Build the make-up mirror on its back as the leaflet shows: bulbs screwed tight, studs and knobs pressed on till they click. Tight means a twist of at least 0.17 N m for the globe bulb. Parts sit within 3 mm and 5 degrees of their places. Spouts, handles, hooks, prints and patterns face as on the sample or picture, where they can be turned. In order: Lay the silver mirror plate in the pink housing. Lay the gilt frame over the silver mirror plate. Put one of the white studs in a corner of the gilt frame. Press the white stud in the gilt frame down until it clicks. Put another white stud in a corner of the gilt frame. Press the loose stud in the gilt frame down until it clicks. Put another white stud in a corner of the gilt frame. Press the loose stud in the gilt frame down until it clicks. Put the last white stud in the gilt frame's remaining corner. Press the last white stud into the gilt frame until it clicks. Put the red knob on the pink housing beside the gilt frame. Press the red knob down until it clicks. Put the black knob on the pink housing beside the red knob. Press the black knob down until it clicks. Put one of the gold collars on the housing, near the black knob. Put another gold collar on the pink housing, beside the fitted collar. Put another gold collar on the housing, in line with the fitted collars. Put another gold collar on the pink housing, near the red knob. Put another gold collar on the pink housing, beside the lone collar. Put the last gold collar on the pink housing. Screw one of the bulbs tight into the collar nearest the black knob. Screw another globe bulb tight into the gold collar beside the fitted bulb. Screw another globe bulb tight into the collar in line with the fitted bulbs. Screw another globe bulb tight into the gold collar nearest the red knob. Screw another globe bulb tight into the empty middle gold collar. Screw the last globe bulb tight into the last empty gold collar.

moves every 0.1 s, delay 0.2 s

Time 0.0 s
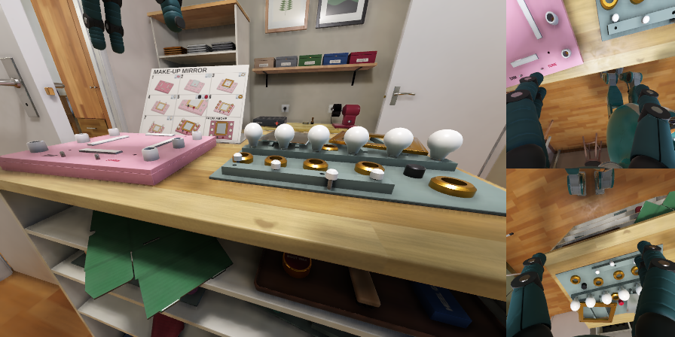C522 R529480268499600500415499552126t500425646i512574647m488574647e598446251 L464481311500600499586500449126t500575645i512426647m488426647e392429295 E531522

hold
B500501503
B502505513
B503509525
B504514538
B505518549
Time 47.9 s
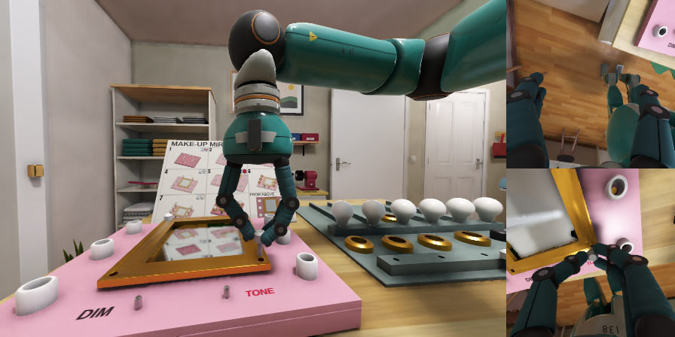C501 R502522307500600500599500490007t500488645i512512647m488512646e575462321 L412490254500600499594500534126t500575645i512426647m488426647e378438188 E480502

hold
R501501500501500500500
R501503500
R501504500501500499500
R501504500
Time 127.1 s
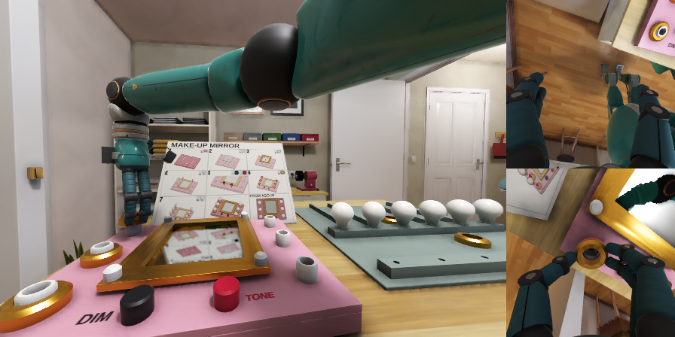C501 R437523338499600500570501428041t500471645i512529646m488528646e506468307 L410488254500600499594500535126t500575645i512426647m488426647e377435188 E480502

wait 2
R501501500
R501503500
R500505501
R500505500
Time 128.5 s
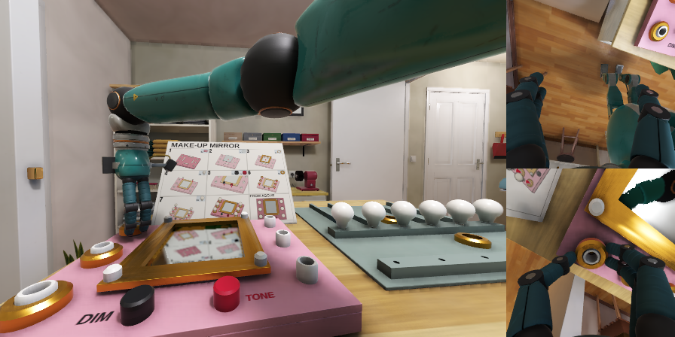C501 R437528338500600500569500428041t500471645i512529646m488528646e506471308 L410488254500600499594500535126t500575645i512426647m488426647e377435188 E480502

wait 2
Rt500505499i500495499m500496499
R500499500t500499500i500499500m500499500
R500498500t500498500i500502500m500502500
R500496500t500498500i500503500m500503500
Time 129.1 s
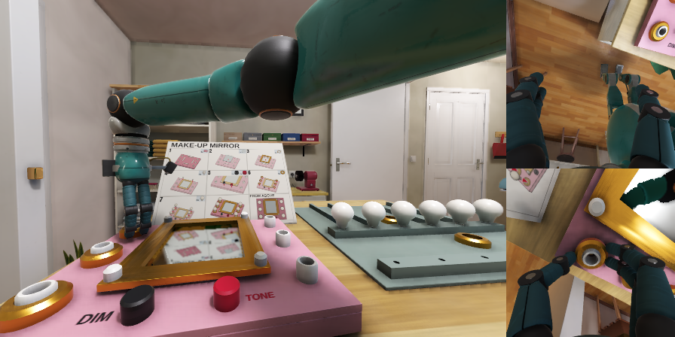C501 R437529338500600500569500428041t500471645i512529646m488528646e506472308 L410488254500600499594500535126t500575645i512426647m488426647e377435188 E480502

R500490500t500497500i500504500m500504500
R503484500500499500500t500496500i500504500m500504500
R513480500500498500500
R524478500500496500500t500497500i500503500m500503500
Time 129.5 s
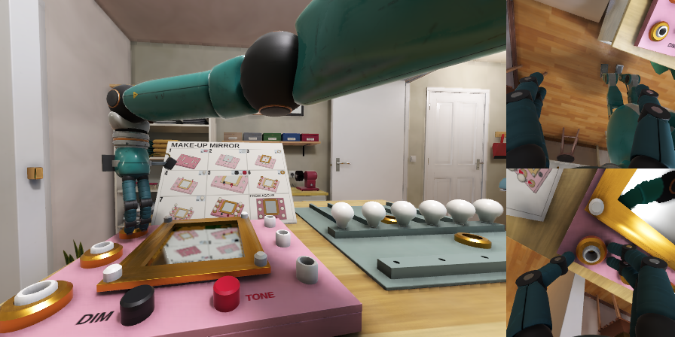C501 R437525338499600500569501428048t500467645i512532646m488532646e506470308 L410488254500600499594500535126t500575645i512426647m488426647e377435188 E480502

R538479500500493500500
R548483500500492500500m500502500
R552487501499491500500t500499500
R553491502499490499500
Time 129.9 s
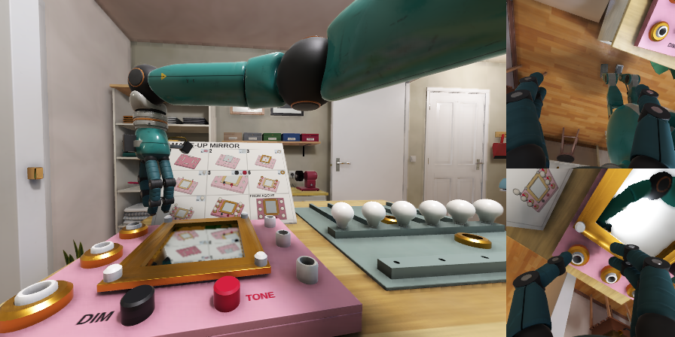C501 R450516338499600501575501434054t500464645i512535646m488534646e519466316 L410488255501600499594500535126t500575645i512426647m488426647e377435188 E480502

R553495503499490499500
R554497504499491500500
R554498505500491500500
R554499505500490499500
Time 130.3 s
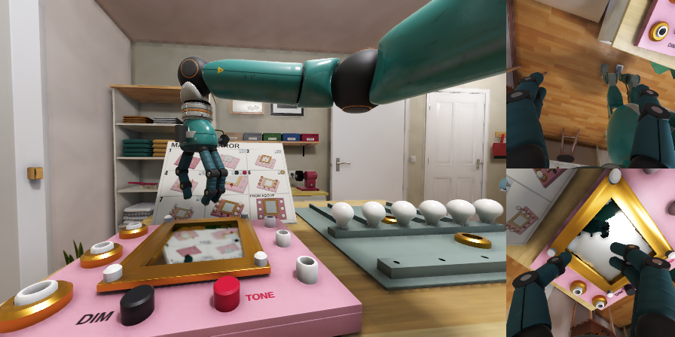C501 R473513339499600501584501445055t500464645i512535646m488535646e543465324 L410488254501600499594500535126t500575645i512426647m488426647e377435188 E480502

R553500506499490499500
R552500508499490499500
R552500509500490500500e547495490
R553500509500491500500
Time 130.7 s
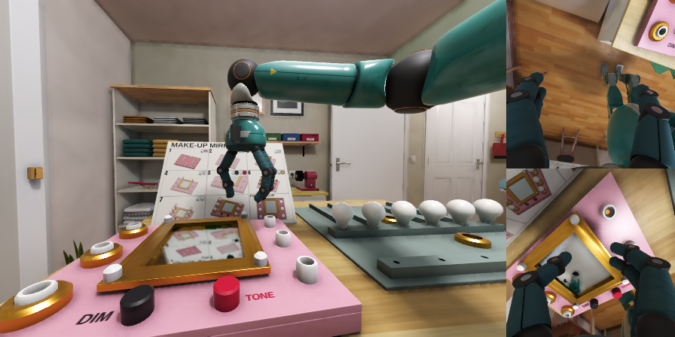C501 R497512342499600501591501458055t500464645i512535646m488535646e566465324 L410488255501600499594500535126t500575645i512426647m488426647e377435188 E480502

R553500510499491499500
R552499511499490499500
R551501512500490500500
R551500513500490500500
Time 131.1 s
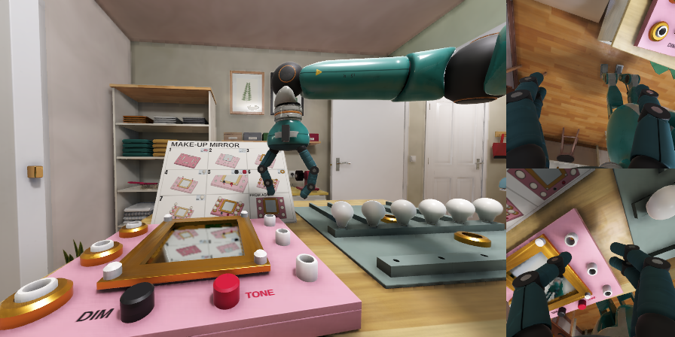C501 R522514345499600501596501471055t500464645i512535646m488535646e589465317 L412490254501600499594500534126t500575645i512426647m488426647e379438188 E480502

R552500514500490499500
R551500515500491500500
R551500516500491500500
R551500517500490500500
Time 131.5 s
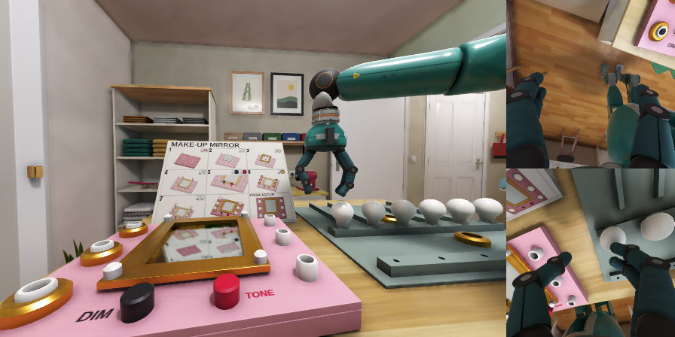C501 R545515351499600501599501486055t500464645i512535646m488535646e604464308 L412490254500600499594500534126t500575645i512426647m488426647e379438188 E480502

R550501518500490499500e515492484
R549503518500490499500
R549506519500490500500
R549510520500491500500
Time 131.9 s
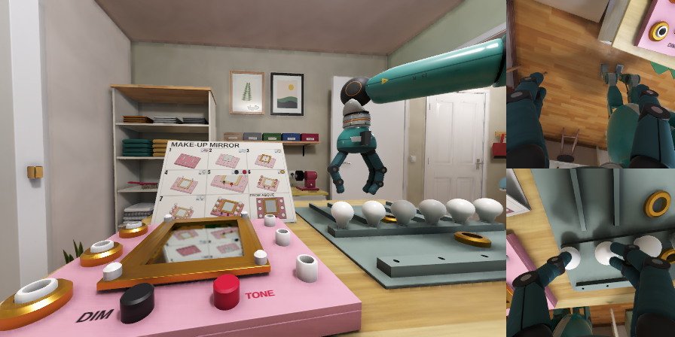C501 R568515358499600501600501500055t500464645i512535646m488535646e614462300 L412490254500600499594500534126t500575645i512426647m488426647e379437187 E480502

R547514520500491500500
R544519520500491499500
R537523517501492499500
R529524513501494500500
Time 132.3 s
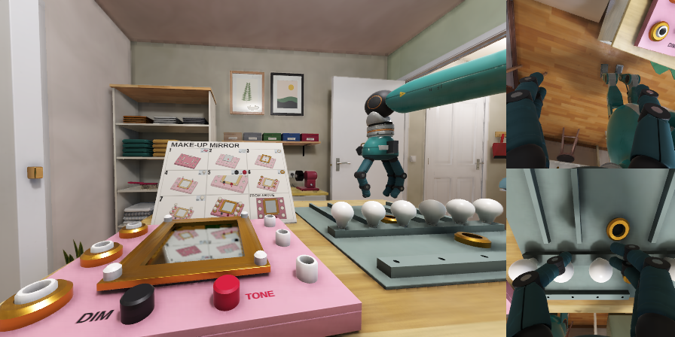C501 R589520367499600500599501514055t500464645i512535646m488535646e617462297 L412490254500600499594500534126t500575645i512426647m488426647e379437187 E480502

R518522508501496500500
R508518504
R502510502
R500503500
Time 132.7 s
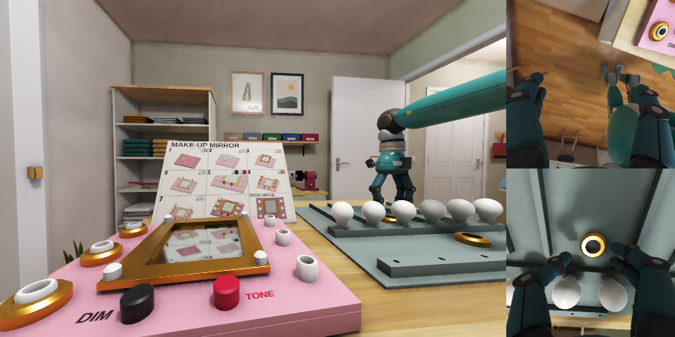C501 R600530372499600501598501522055t500464645i512536646m488535646e616466298 L412490254500600499594500534126t500575645i512426647m488426647e379437187 E480502

hold
R500500500
R500501500
R500508500
R500514500499500500500
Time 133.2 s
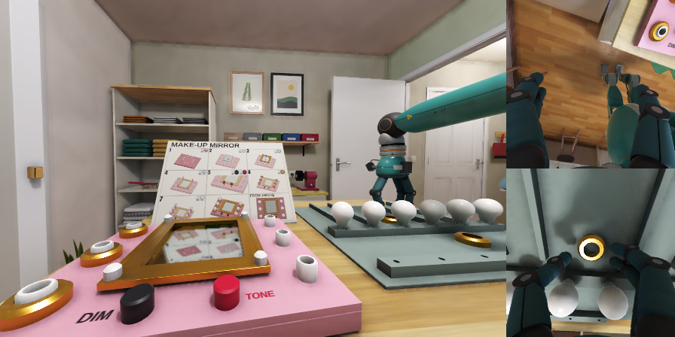C501 R600532372500600501598500522055t500464645i512536646m488535646e616467298 L412490254500600499594500534126t500575645i512426647m488426647e379437187 E480502

R500513500
R500509500t500504500i500496500m500496500
R500505500t500512500i500488500m500488500
R500503500t500502500i500499500m500499500
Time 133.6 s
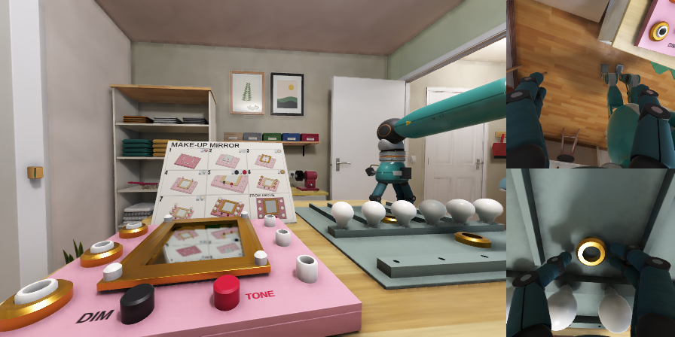C501 R600536372500600500598500522055t500464645i512536646m488535646e616469299 L412490254500600499594500534126t500575645i512426647m488426647e379437187 E480502

Rt500504499i500497499m500497499
Rt500507498i500496499m500495499
Rt500512497i500491498m500490498
Ri500492499
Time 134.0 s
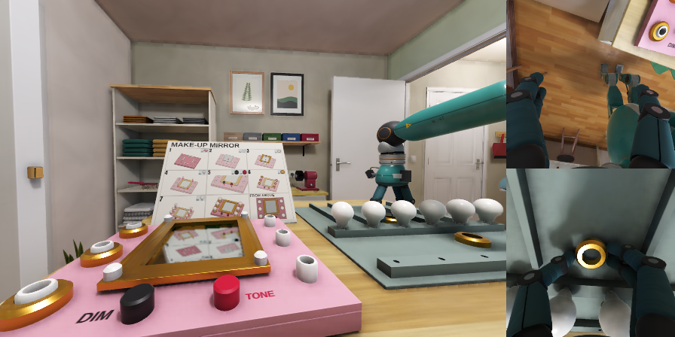C501 R600538372500600500598500522045t500469645i512531646m488531646e616469299 L412490254500600499594500534126t500575645i512426647m488426647e379437187 E480502

R500499500i500492499
R500492500t500510498
R500484500
R499474500
R496467498
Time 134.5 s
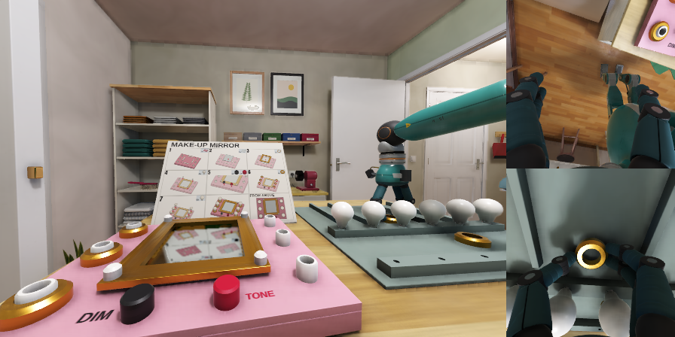C501 R600536372500600500598500522041t500471645i512528646m488529646e616469299 L412490254500600499594500534126t500575645i512426647m488426647e379437187 E480502

R487463490
R476464481500499499500
R468470474
R464478470
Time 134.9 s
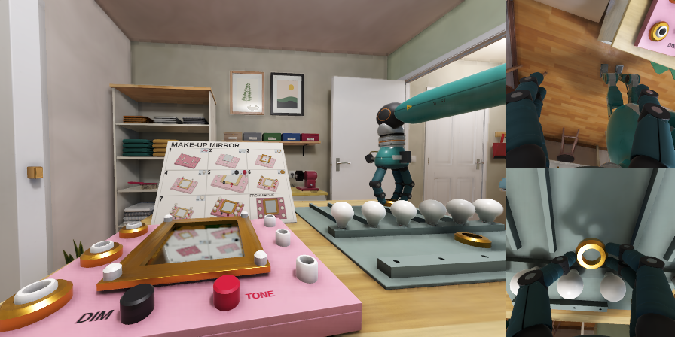C501 R597523370499600501598500522041t500471645i512528646m488529646e617464297 L412490254500600499594500534126t500575645i512426647m488426647e379437187 E480502

R462484468
R461488467
R461492467499499501500
R460495467e499494499
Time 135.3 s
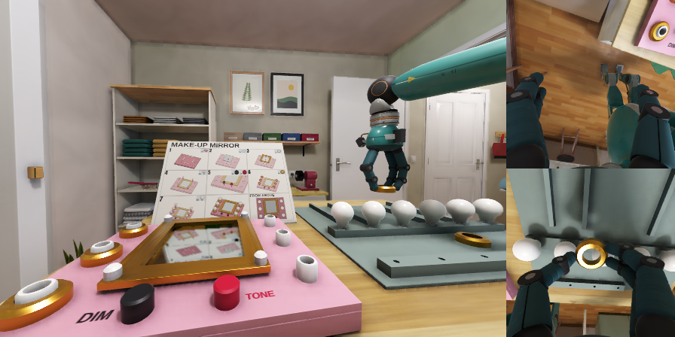C501 R582513358501600501597499523041t500471645i512528646m488529646e620459293 L412490254500600499594500534126t500575645i512426647m488426647e379437187 E480502

R460498467
R460499468
R459500467500499500500
R459500467
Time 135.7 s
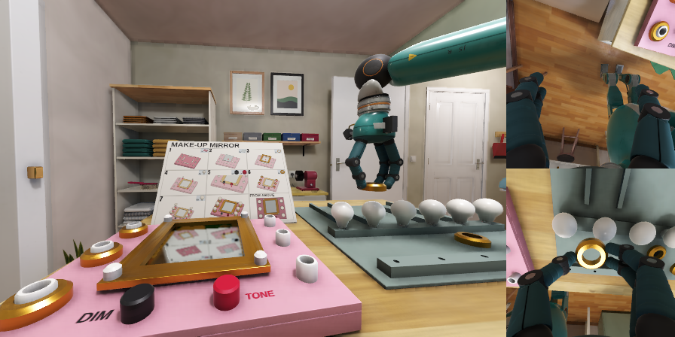C501 R565510343500600501597500523041t500471645i512528646m488529646e619457292 L412490254500600499594500534126t500575645i512426647m488426647e379437187 E480502

R460501467
R460504467499500501500
R460506467499499501500e478505521
R460508468e475504523
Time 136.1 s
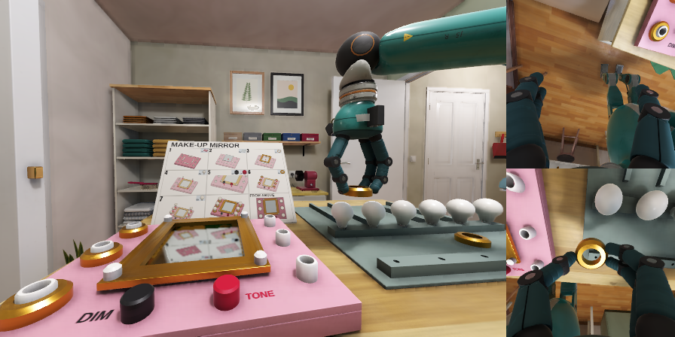C501 R547510328500600501597499524041t500471645i512528646m488529646e615459298 L412490254500600499594500534126t500575645i512426647m488426647e379437187 E480502

R461512468
R463516469
R468519474
R474521479500499501500
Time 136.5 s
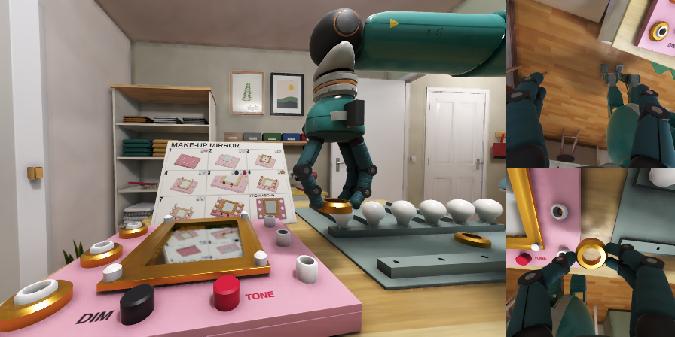C501 R527511315500600501597500526041t500471645i512528646m488529646e601459310 L410488255500600499594500535126t500575645i512426647m488426647e377435188 E480502

R484520487
R492517493
R497509498
hold
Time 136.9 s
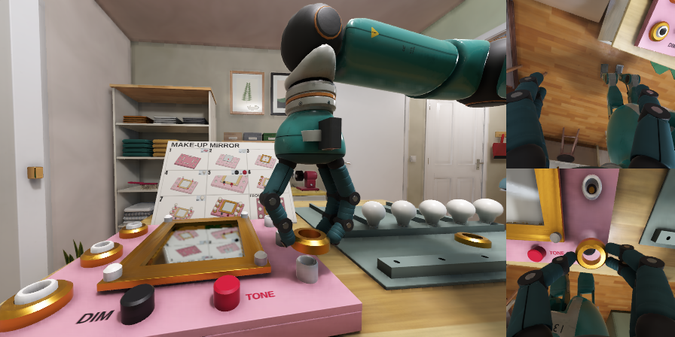C501 R518523305500600500597500526041t500471645i512528646m488529646e592468316 L412491254500600499594500534126t500575645i512426647m488426647e379437187 E480502

R500500500
hold
hold
R501501501
R501502501500500501500
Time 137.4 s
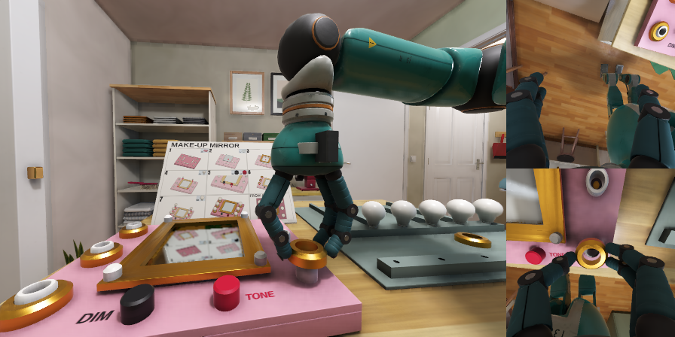C501 R514523305499600500596501527041t500471645i512528646m488529646e588466318 L410488255500600499594500535126t500575645i512426647m488426647e377435188 E480502

R501504500
R500505500
R500505500
R500505500
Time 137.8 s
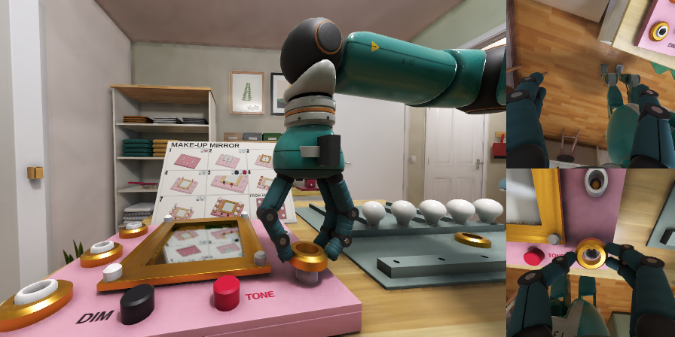C501 R515524306498600500596502527041t500471645i512528646m488529646e589467318 L410488255500600499594500535126t500575645i512426647m488426647e377435188 E480502

R500505500
R500505500
R500505500
R500505499
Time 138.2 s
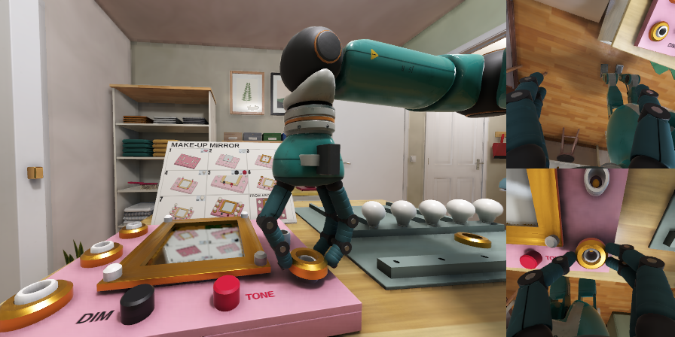C501 R515526306498600500596501527041t500471645i512528646m488529646e589468318 L410488255500600499594500535126t500575645i512426647m488426647e377435188 E480502

R500505499
R500504500
hold
R500501500
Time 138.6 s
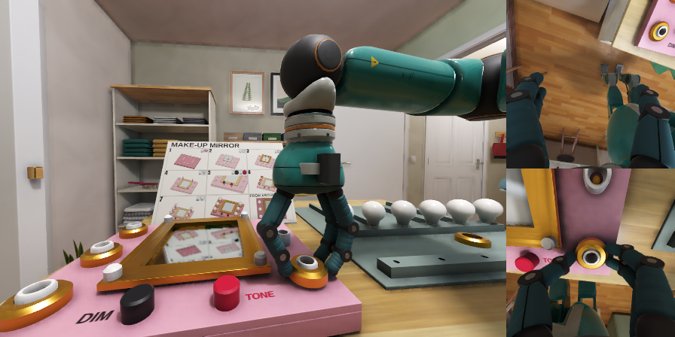C501 R515528305499600500596501527041t500471645i512528646m488529646e589470318 L410488255500600499594500535126t500575645i512426647m488426647e377435188 E480502

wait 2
R500499500t500508498i500494498m500494499
Rt500503500i500498500m500498500
R500498501t500499500i500501500m500501500
R500497501t500498500i500502500m500502500
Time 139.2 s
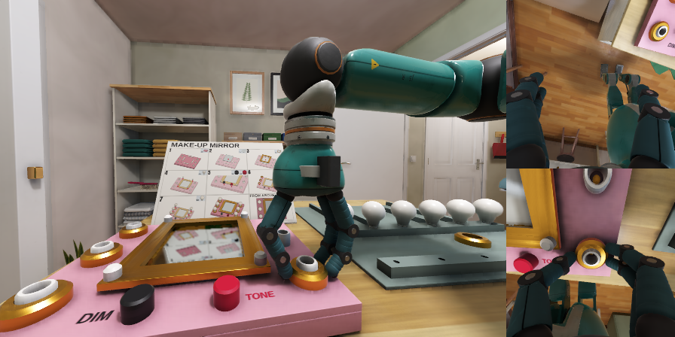C501 R515529305498600500596501527041t500471645i512528646m488529646e589470318 L410488255500600499594500535126t500575645i512426647m488426647e377435188 E480502

R500491500t500497500i500503500m500503500
R503485501t500496500i500504500m500504500
R513483507500501500500t500496500i500504500m500503500e514484491
R524485513500502499500t500496500i500504500m500503500
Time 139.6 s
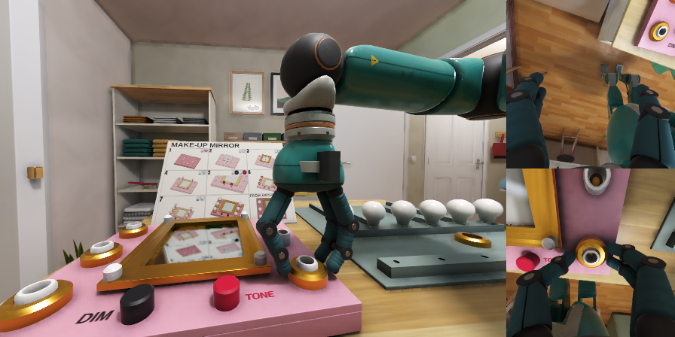C501 R515527306498600500596501527045t500469645i512530646m488531646e589469318 L410488255500600499594500535126t500575645i512426647m488426647e377435188 E480502

R535487518500503500500
R543490520499503500500m500502500
R547492520500503500500
R547495520500504499500
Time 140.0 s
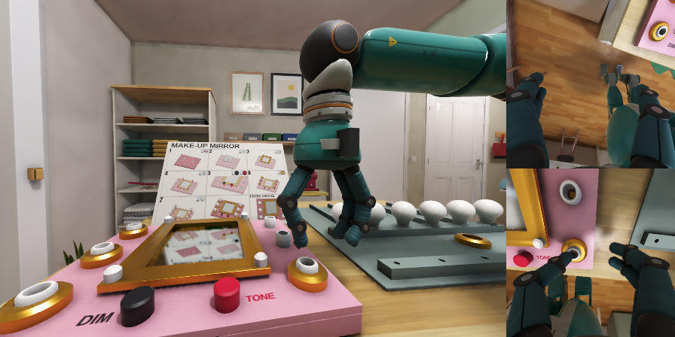C501 R524520311499600501597501524053t500464645i512535646m488534646e600463311 L410488255500600499594500535126t500575645i512426647m488426647e377435188 E480502

R547497519500504499500
R547498518500503500500
R548499517500503500500
R549499517500504499500
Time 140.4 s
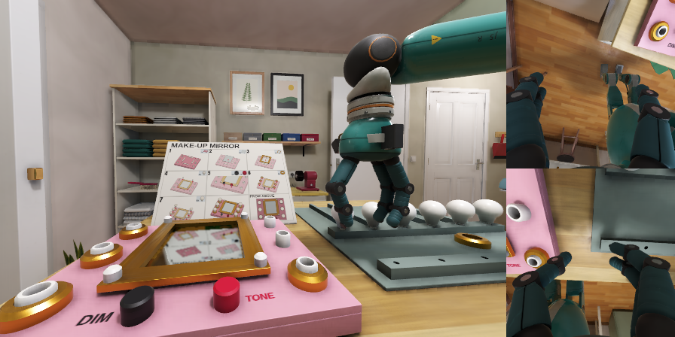C501 R545518320499600500598501519055t500464645i512535646m488535646e616456295 L410488254500600499594500535126t500575645i512426647m488426647e377435188 E480502

R549500516500504499500
R548500516500503500500
R549501515500503500500e508491475
R549502515501504499500
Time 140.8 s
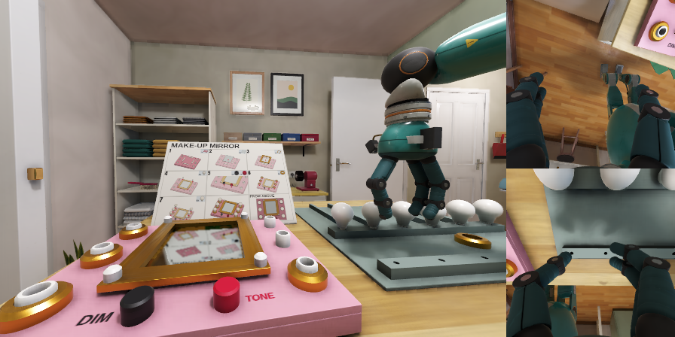C501 R567517327499600500599501513055t500464645i512535646m488535646e625449280 L410488254500600499594500535126t500575645i512426647m488426647e377435188 E480502

R549504515501504499500
R549506515500503499500
R548510515500503500500
R546513515500503500500
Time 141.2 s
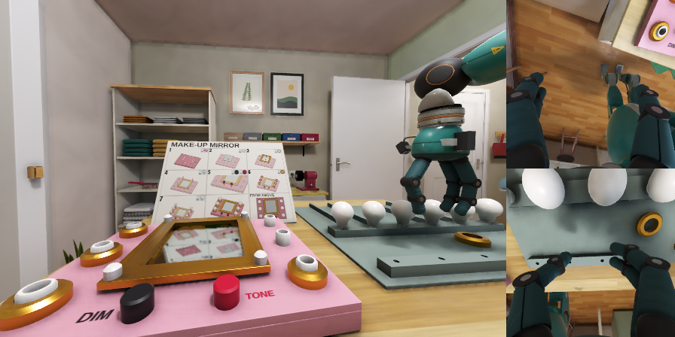C501 R591520332499600501600501508055t500464645i512535646m488535646e629448269 L412490254500600499594500534126t500575645i512426647m488426647e379437187 E480502

R540516512500503499500
R533517510501503499500
R521517507
R511515504
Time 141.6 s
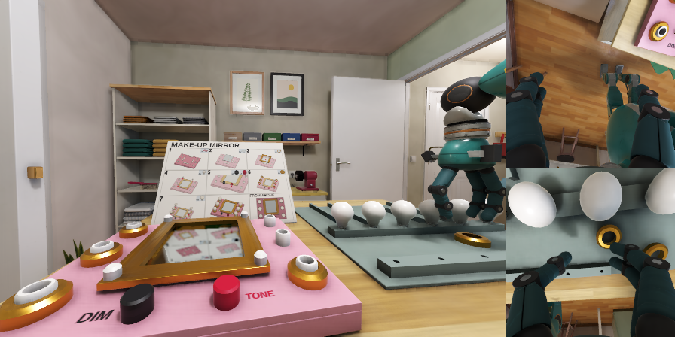C501 R611526338499600500600501503055t500464645i512535646m488535646e630447269 L412490254500600499594500534126t500575645i512426647m488426647e379437187 E480502

R505509502
hold
hold
hold
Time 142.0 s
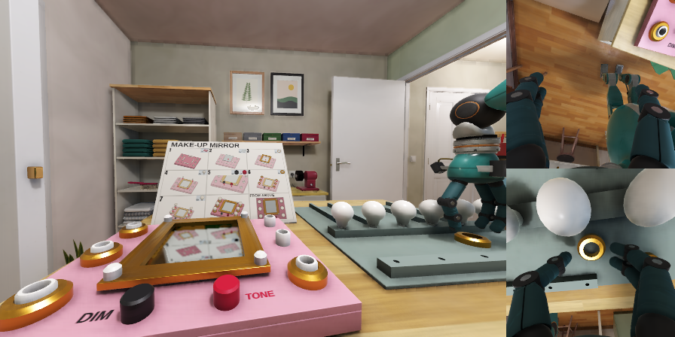C501 R617532341500600501600500502055t500464645i512535646m488535646e629449270 L412490254500600499594500534126t500575645i512426647m488426647e379437187 E480502

hold
R499507500
R499514500499500500500
R499514500
R500508500t500504500i500496500m500496500
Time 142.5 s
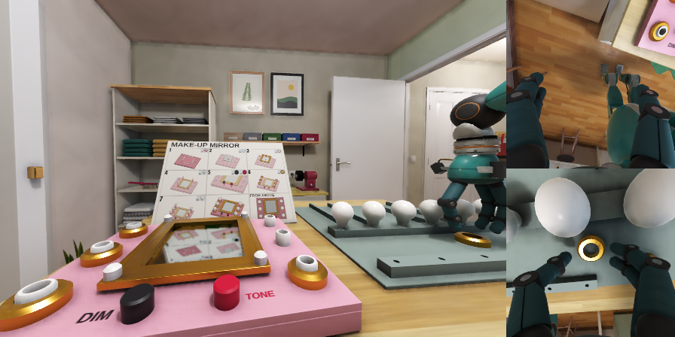C501 R617533341500600502600500502055t500464645i512535646m488535646e629449271 L412490254500600499594500534126t500575645i512426647m488426647e379437187 E480502

R500505500t500512500i500489500m500488500
R500503500t500503500i500498500m500498500
Rt500502500i500498500m500498500
Rt500503499i500498500m500499500
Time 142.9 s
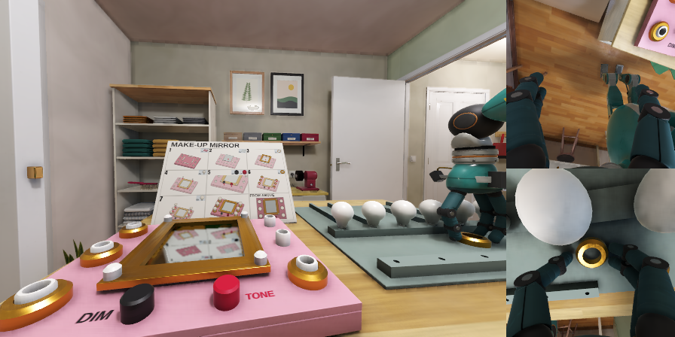C501 R617537341500600501600500502047t500468646i512532646m488532646e629450272 L412490254500600499594500534126t500575645i512426647m488426647e379437187 E480502

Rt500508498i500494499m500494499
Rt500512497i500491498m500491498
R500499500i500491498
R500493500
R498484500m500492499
